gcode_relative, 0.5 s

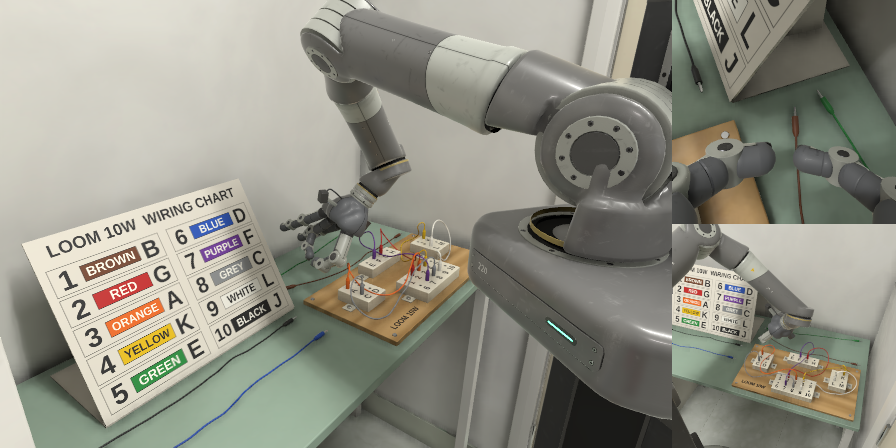R 242 -557 73, 65 2 -76, 18 -98 12, 13, tips 0 -19 158, 30 124 158, 0 17 160, -30 125 157. Base. Camera 464 377 562, -27 -88 -38, -96 29 1

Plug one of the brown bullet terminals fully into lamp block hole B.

G91 G1 X13.2 Y-19.8 Z-17.2 A0.9 B-2.5 C-9.4 S13.2
